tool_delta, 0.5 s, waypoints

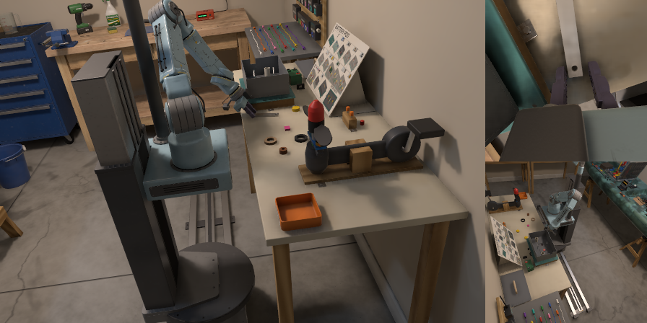R -31 703 1538, 59 80 -10, -18 1 -98, 29. Base. Camera 1539, -6 52 85, 99 11 0

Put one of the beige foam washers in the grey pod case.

R500500500500500500471 B500500500
